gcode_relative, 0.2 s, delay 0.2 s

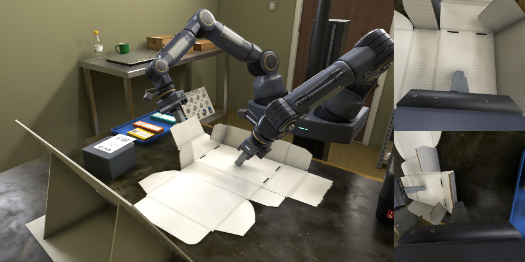R 569 -233 68, -1 54 -84, 2 -84 -54, 0. L 582 13 18, 1 -53 -85, -100 0 -1, 0. Base. Camera 1314 443 515, -70 -58 -42, -63 77 -1

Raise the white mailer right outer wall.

T1 G91 G1 X-0.5 Y23.5 Z12.8 A-0.4 B0.0 C0.0 S0.0
